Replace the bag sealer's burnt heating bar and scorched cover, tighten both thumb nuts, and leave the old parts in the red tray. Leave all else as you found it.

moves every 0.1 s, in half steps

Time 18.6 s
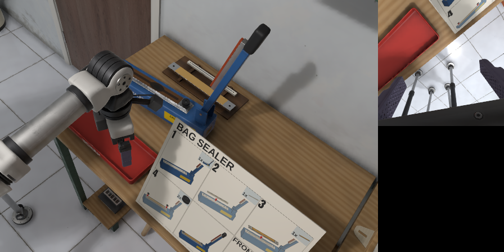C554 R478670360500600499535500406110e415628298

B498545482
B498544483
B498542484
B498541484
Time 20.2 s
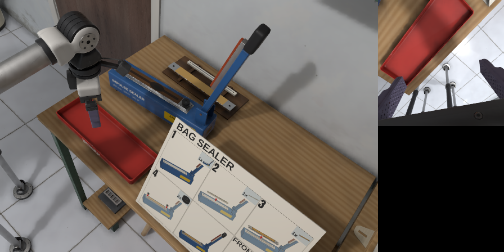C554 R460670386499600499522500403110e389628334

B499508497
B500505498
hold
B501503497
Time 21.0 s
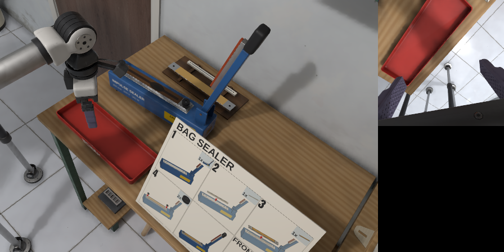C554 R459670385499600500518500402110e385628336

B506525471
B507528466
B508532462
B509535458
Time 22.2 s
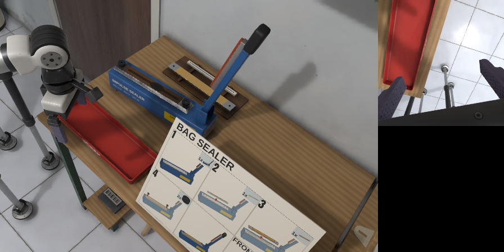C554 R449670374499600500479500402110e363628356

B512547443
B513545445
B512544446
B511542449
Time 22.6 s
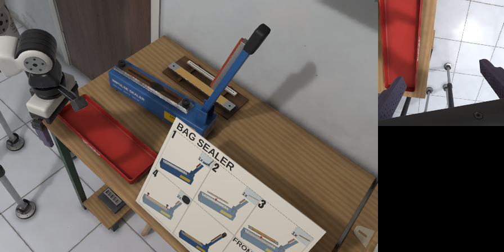C554 R444670370499600500464500407110e356628366

B510541451
B510538454
B509535458
B508531462
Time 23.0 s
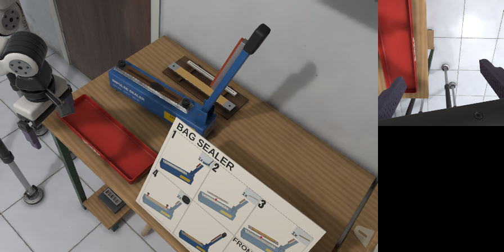C554 R439670368499600500453500412110e351628376

B507528466
B506524471
B504520476
B503516481
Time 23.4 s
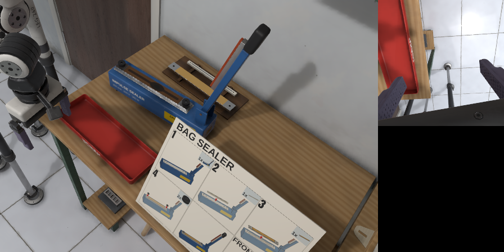C554 R436670367499600500446500416110e349628382

B502511486
B502506492
hold
hold
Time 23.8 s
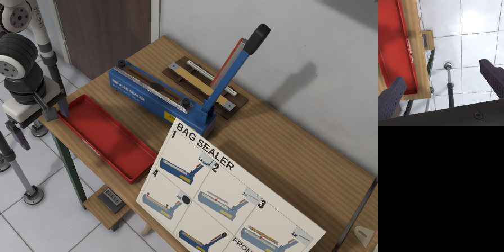C554 R435670367499600500444500417110e348628384

hold
hold
hold
R504502509500510500460
R507504521500524500460
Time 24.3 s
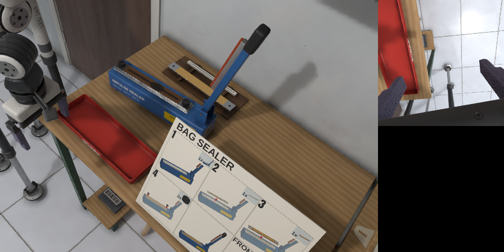C554 R435670367499600500442500418110e348628384

R516510539499544498460
R523514556499562498500
R526516568502576499500e512474505
R527516573502580499460e517488495
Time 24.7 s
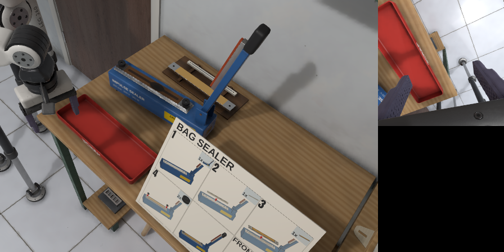C554 R439672377500600500415499447084e350623385

R529516573502582499462e524496490
R529516573502582499500e527502485
R529516573502584499500e534510481
R527516573502584499500e535504483
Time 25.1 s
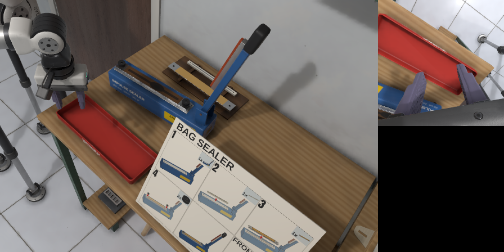C554 R445675392500600500400500501046e355623382

R527518573502584499500e541504483
R527518573500584500500e545498484
R529518573500584500500e553506480
R529516573502584499500e559508481
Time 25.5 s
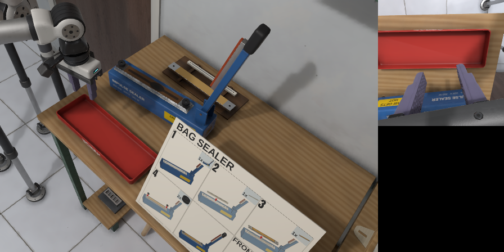C554 R451679407500600499417500556046e365623379

R529516573502582499500e561506482
R527516573502582499500e568508484
R527516573500584500500e573506485
R527518573502584499500e576504491
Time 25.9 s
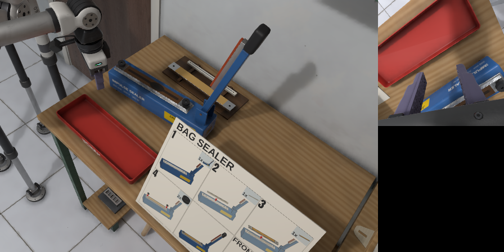C554 R456682421500600500461500592046e378625375

R529518573502584499500e580508492
R529516571502584499500e584508497
R529516573500584500500e589508500
R527516573501584502500e586496507
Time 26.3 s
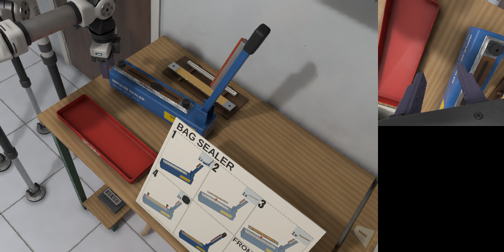C554 R462686436500600500518500598046e395625375

R527518573502582501500e590502512
R527516572502582499500e586496519
R526516570500580500500e588508521
R525514566500574500500e579500525
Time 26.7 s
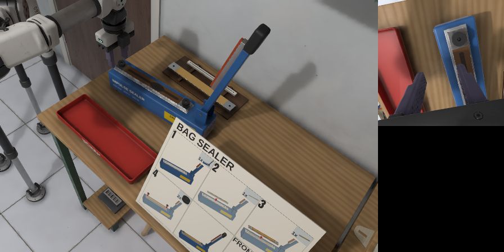C554 R467689450500600500568500574046e413625378

R519512551500558500500e559496522
R512508532500538500500e538500513
R506502515500518500500e521512503
R501502504502506499500e504508499
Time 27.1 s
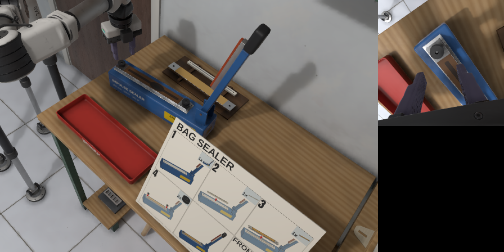C554 R470691458500600500586500551046e423626381

R500500500e498502499
hold
hold
R499506502500506500500
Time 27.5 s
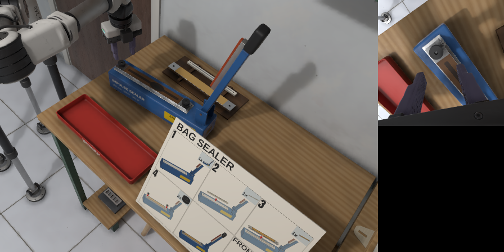C554 R470691458500600500586500550046e423626381

R495512505500514500500
R492524508500526500500
R488534511500536500500
R487542514500540500500
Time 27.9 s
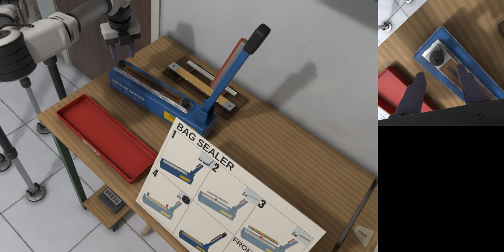C554 R469695460500600500594500535046e423625382

R489542513500536500500
R492538508500526500500
R495532505500516500500
R499524502
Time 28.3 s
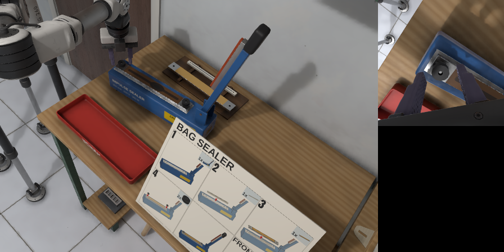C554 R467703461500600500599500517046e426625383

R501514502500500500460
R500506500500500500460
R500502500500500500460
R499500498500500500461
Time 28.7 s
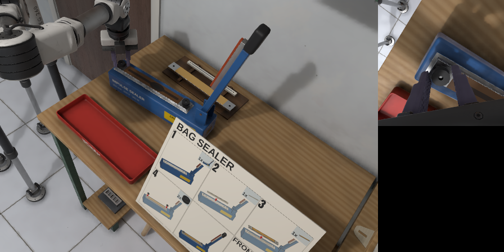C554 R467705462500600500599500516026e427626383

hold
hold
hold
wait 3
R500500500500486500500
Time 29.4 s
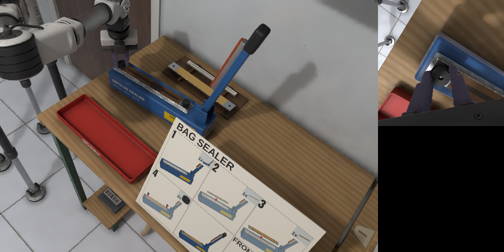C554 R467705462500600500599500516025e427626383

R500500500500470500500
R500500500500450500500e502520493
R500500500500432500500
R500500500500408500500
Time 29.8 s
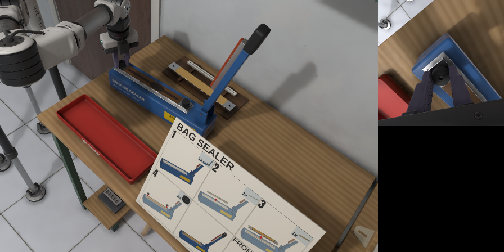C554 R467705462500600500586500551024e427629382

R500500500499390498500
R500500500499380498500
R500500500499376498500
R500500500499376498500e502534493
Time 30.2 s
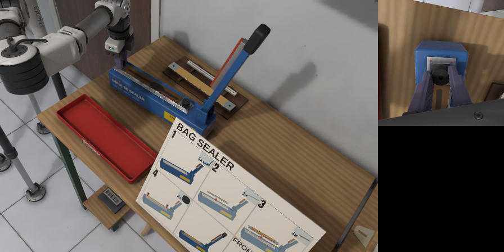C554 R467705462500600500521500598023e428634381

R498500501499376498500
R498500501500376500500
R498500501500378500500
R499500498500378500500
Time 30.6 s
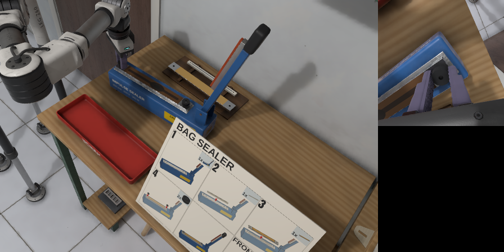C554 R467705462500600500441500581023e429640380

R499500498500378500500
R499500498499378498500
R499500498499378498500
R499500498500378500500
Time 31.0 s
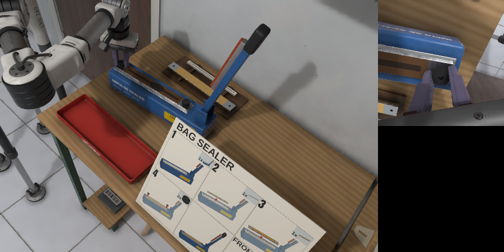C554 R467705462500600500400500509023e429644380

R499500498500378500500e501526496
R499500498499378498500
R499500498500378500500
R499500498500378500500
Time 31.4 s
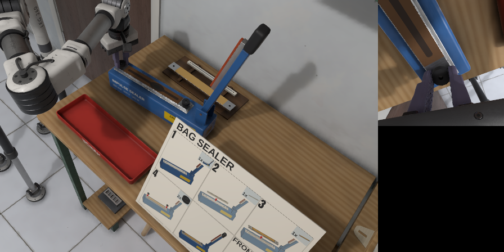C554 R467705462500600500427499431023e430649379

R499500498499378498500
R500500500501378498500
R500500500502378499500e499526498
R500500500500378500500
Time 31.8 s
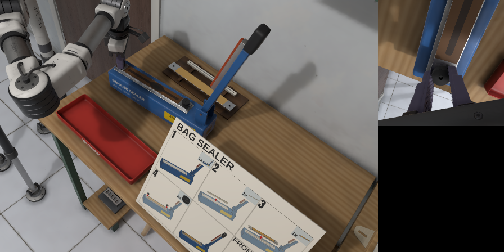C554 R467705462500600500503500400023e430652379

R500500500500378500500
R500500500502376499500
R500500500502384499511
R500500500500424500500
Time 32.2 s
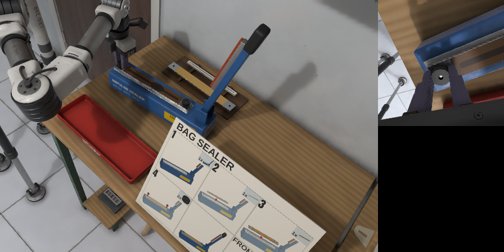C554 R467705462500600500575500434024e430655379

hold
hold
R500500500502508499500
R500500500502548499500
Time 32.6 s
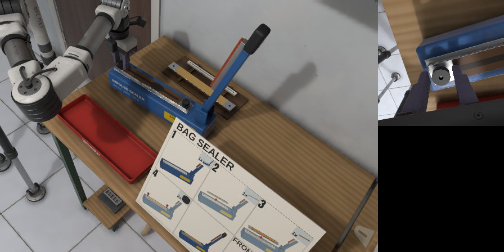C554 R467705462500600500576500435034e431656379

R500500500500594500500
R500500500500620500500e501490502
R500500500500624500500
R500500500500626500500
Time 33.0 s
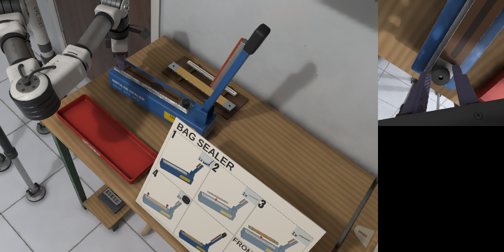C554 R467705462500600500505500400034e430654379

R500500500501626502500
R500500500501626502500
R500500500502626499500
R500500500500626500500
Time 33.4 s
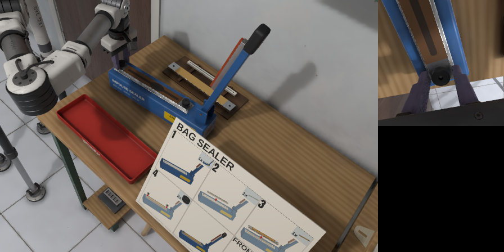C554 R467705462500600500426500432034e430649379

R500500500500626500500e498484501
R501500502500626500500
R500500500500626500500
R500500500500626500500
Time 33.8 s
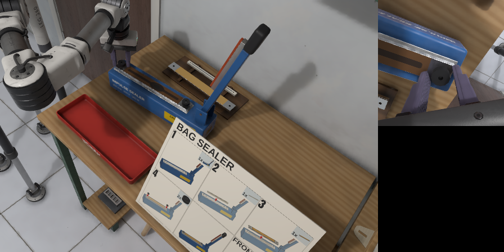C554 R467705462500600499400500502034e429645379

R500500500502626499500
R500500500502626499500e494482500
R500500500501626502500
R500500500501626502500
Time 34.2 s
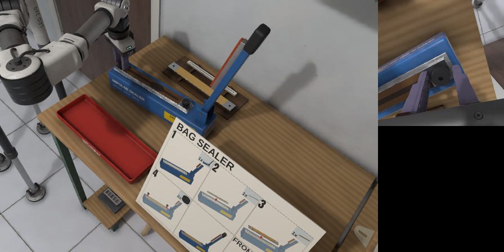C554 R467705462500600500446500584034e429641380

R500500500500624500500
R500500500500624500500
R500500500500626500500e497478503
R502500499500626500500
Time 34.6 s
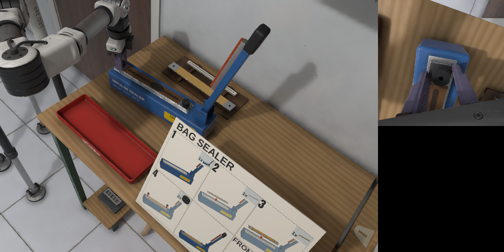C554 R467705462500600500530500595034e428635381

R500500500500626500500
R500500500501626502500
R500500500502618501466
R502500499500578500500
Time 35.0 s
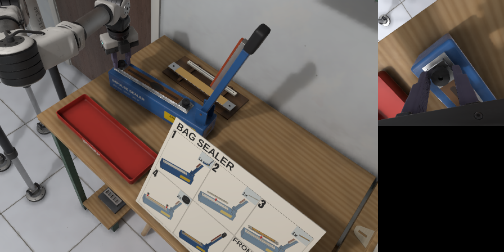C554 R467705462500600500591500542034e427629382

R500500500500532500500
hold
hold
hold
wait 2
